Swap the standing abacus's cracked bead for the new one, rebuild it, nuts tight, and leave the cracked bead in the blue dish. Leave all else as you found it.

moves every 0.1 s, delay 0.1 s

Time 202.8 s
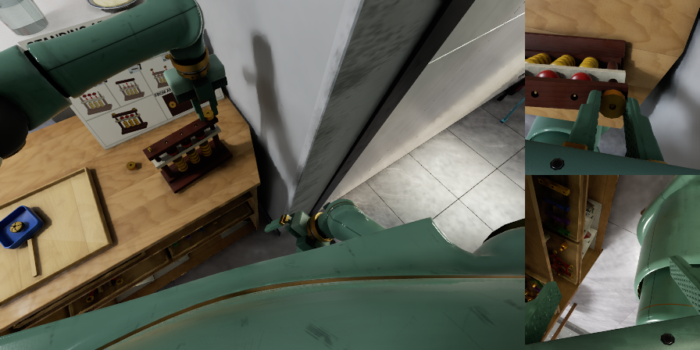C562 R515662281443582494574548453110e599599237 L469602347500600500592500540024e419546293

L499500499501557500500e499507498
L499501499500558500500
L499501499500557500500
L500500498500558500500
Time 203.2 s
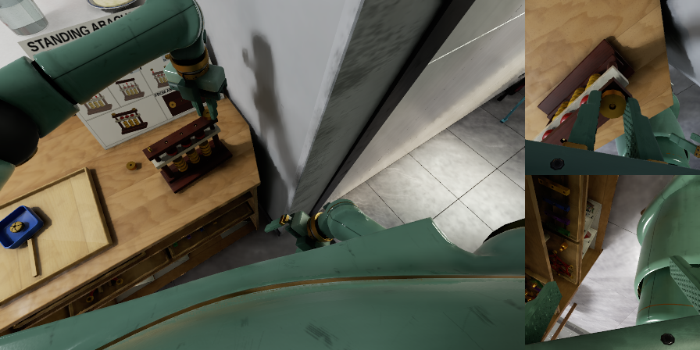C562 R515662281443582494574548453110e599599237 L468602347500600500591500459024e420550293

L500500498500554500500
L499500499500541500500
L500501499500527500500
L500501499500519500500
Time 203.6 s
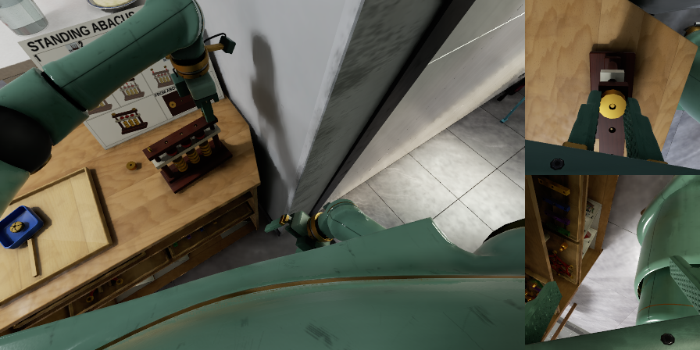C562 R515662281443582494574548453110e599599237 L468602347500600500540500408024e421554292

L500500498500517500500e504511498
L502499498500518500500e517531493
L502499499501518500500e538551487
L500500499500514500500e549551484
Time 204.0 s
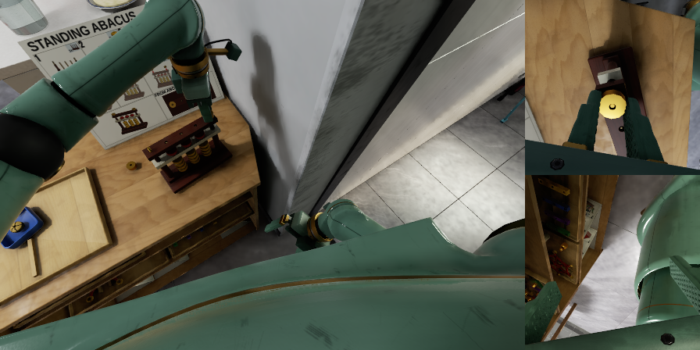C562 R515662281443582494574548453110e599598237 L469602346500600500514500401024e424560291

L499501499500507500500e534530489
hold
L498501500
hold
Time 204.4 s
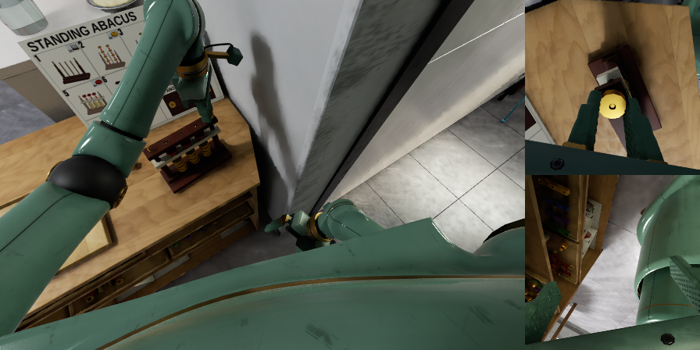C562 R515662281443582494574548453110e599599238 L468602346501600500500500400024e437573286

L500501499500500501515
L500501499500500501514
hold
hold
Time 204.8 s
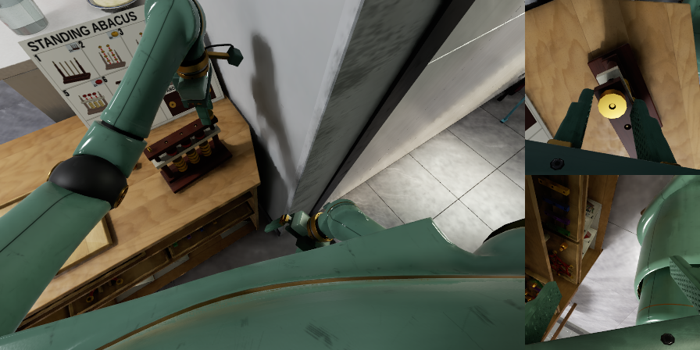C562 R515662281443582494574548453110e599599238 L468603346500600500500500400038e437573286

L501499499500499500500
L500499500500486500500e491494502
L500499500500465500500e480486505
L500499500500451500500
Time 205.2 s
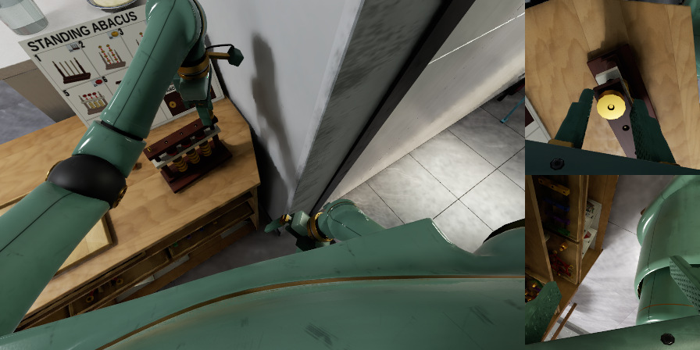C562 R515662281443582494574548453110e599599238 L468603346500600500508500400038e436572287

L500499500500446499500
L500499500500445499500
L500499500500446500500
L500500499500447500500
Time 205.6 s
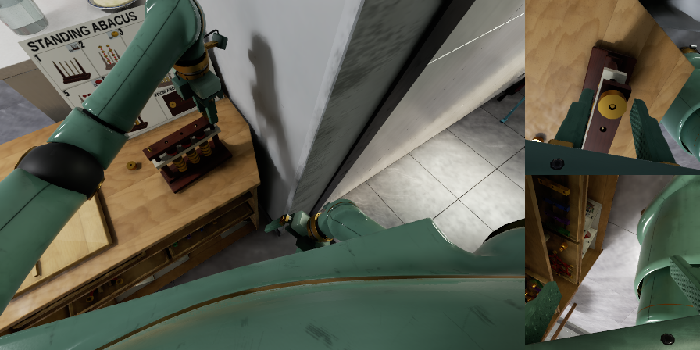C562 R515662281443582494574548453110e599599238 L468603347500600500573500432038e430568288

L500499499500446500500
L500499500500446500500e496496501
L500499500500447500500
L501500500500447500500
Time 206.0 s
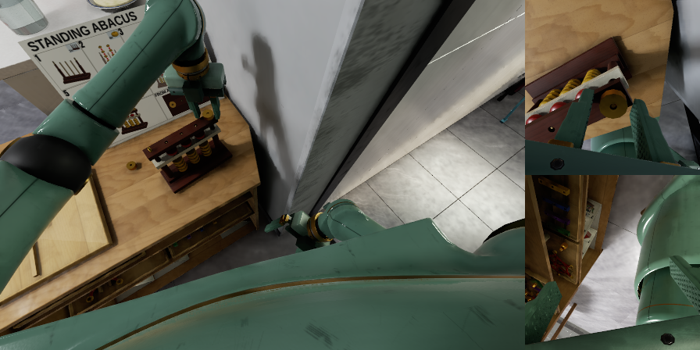C562 R515662281443582494574548453110e599599238 L468603347500600500600500504038e427565289

L500499500500445500500
L500499500500446500500
L500499499500446499500
L500500500500445500500e496495501
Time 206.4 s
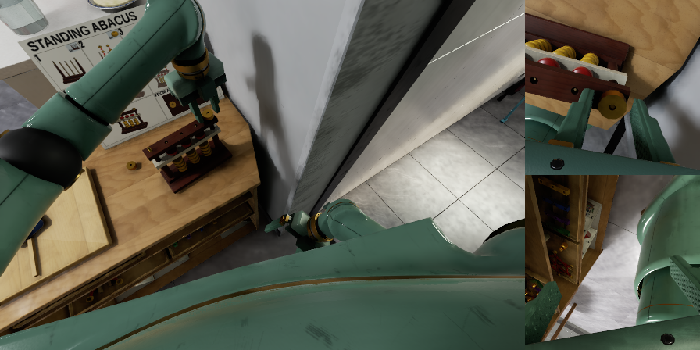C562 R515661281443582494574548453110e599598238 L469603347500600500569500572038e425562290

L500499500500446500500
L501500500499447500500
L500499500499446500500
L500499499500446499500
